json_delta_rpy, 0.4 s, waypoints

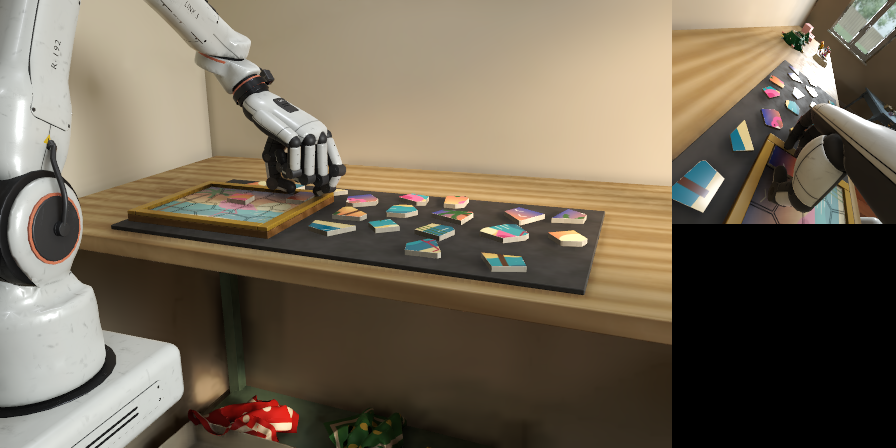R 599 -80 26, 1 -1 -100, -6 -100 1, 20, tips 24 37 154, 24 95 156, 9 62 104, -14 57 92, -31 56 81. Camera -385 -569 309, 88 38 -29, 39 -92 -3

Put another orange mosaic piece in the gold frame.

{"arm": {"position": {"x": 1.4, "y": -2.8, "z": 9.8}, "grip": 0.14, "thumb": {"thumb_x": -0.1, "thumb_y": 0.1, "thumb_z": 0.0}, "index": {"index_x": -0.4, "index_y": 0.2, "index_z": 0.0}, "middle": {"middle_x": 0.0, "middle_y": 0.1, "middle_z": 0.7}, "ring": {"ring_x": 0.0, "ring_y": 0.2, "ring_z": 2.1}, "little": {"little_x": 0.9, "little_y": 0.0, "little_z": 3.8}}}
